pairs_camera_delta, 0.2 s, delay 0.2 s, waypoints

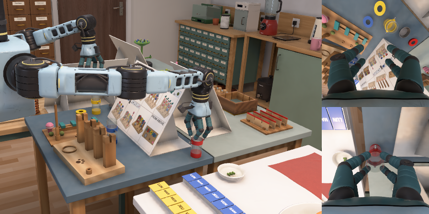R 136 99 1330, -3 93 36, -51 -33 80, 18, tips 19 -17 130, 19 17 130, -19 19 131, -19 -20 130. L -302 -148 1578, 6 95 32, 46 -31 83, 49, tips 19 32 131, 19 -33 131, -19 -32 131, -19 33 131. Base. Camera 661, 4 -93 -36

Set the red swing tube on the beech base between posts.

R: position x=+0 y=-1 z=+0 grip=-15 thumb thumb_x=-1 thumb_y=+11 thumb_z=-5 index index_x=+0 index_y=-19 index_z=-8 middle middle_x=+0 middle_y=-21 middle_z=-9 ring ring_x=+0 ring_y=+20 ring_z=-8 | L: position x=+0 y=+0 z=+0 rotation rx=-0.1 ry=-0.1 rz=+0.2 grip=-1 thumb thumb_x=+0 thumb_y=+0 thumb_z=+0 index index_x=+0 index_y=+0 index_z=+0 middle middle_x=+0 middle_y=+0 middle_z=+0 ring ring_x=+0 ring_y=-1 ring_z=+0 | base forward=+0 left=+0 turn_left=+0.0
